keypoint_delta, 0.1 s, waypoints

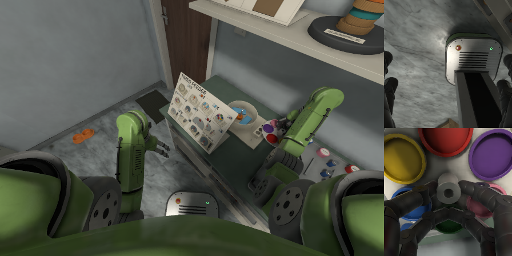R 512 609 366, 0 100 3, -51 -3 86, 19, tips 18 -17 146, 18 19 146, -18 5 143, -18 -4 143. L -196 602 235, 0 100 0, 100 0 -6, 126, tips 18 74 147, 18 -74 147, -18 -74 147, -18 74 147. Base. Camera 731, 0 85 53, 100 0 0

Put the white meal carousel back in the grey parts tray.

R523508476493499512507500487t500533481i499454471m500467476r500532476 L499500500500500501500501501 B500500500
